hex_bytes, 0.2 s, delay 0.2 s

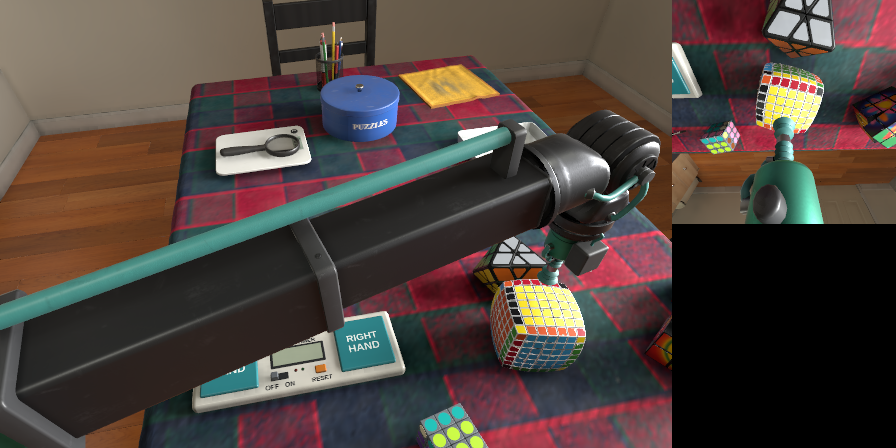R 262 438 357, 1 100 1, 92 -1 39, 40. Camera 1336, -2 68 73, 100 3 0

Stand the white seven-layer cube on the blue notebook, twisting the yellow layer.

7F5804842800800800000
